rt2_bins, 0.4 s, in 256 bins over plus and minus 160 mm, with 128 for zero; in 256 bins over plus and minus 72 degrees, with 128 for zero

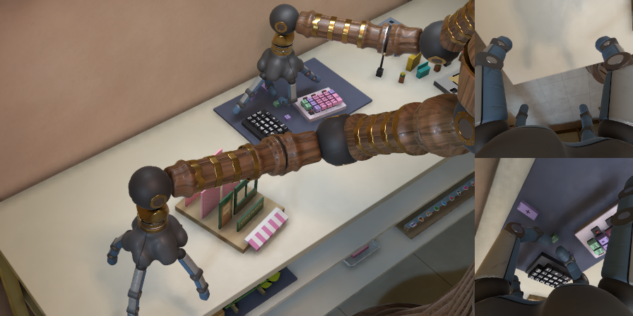R 642 -429 34, 0 0 -100, -82 57 1, 18, tips 0 -19 163, 144 0 160, 0 19 163, -146 0 157. L 630 358 157, 0 0 -100, 0 -100 0, 195, tips 0 110 179, 110 0 179, 0 -110 179, -110 0 179. Base. Camera 151 1156 1469, 25 -65 -72, -92 -39 3

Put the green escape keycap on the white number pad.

0 127 128 116 128 128 129 236 128 130 128 128 128 128 128 126 128 128 128 128 128 128 128 128 128 128 0 128 128 128 128 128 128 128 128 128 128 128 128 128 128 128
